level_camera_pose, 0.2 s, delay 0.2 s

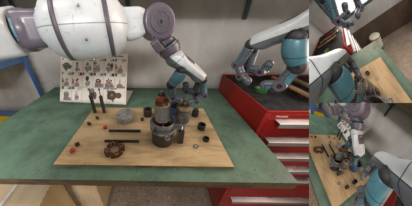R 248 139 308, 0 100 0, -52 0 86, 7, tips 24 39 134, 26 78 136, 9 54 93. L 101 239 394, -8 100 0, -100 -8 -3, 3, tips 24 -40 133, 28 -74 135, 9 -54 83. Base. Camera 436, 0 52 86, 100 0 0
R562535327500600500448500586007t500500500i500500500m500500500 L525560349492600500400492497003t500500500i500500500m500500500 B500500500

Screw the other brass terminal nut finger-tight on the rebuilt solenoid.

L525559349494600501419495442003t500499500i500499500m500500504
